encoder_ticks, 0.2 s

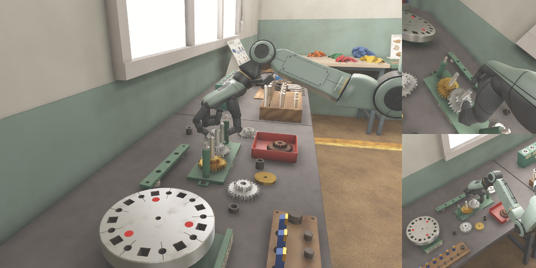R joints 9 12 97 25 -78 -31, 636 21 84, 1 10 -100, 90 43 5, 32, tips 21 21 130, 21 92 131, 8 53 84, -13 48 76. Torso joints 743. Base. Camera 416 767 395, 32 -87 -37, -94 -34 -1
2150,2185,3153,2335,1164,1691,32,21,21,130,21,92,131,8,53,84,-13,48,76,743,0,0,2048

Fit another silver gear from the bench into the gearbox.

2161,2215,3197,2333,1088,1719,30,21,21,130,22,91,131,8,53,88,-13,49,79,743,0,0,2048
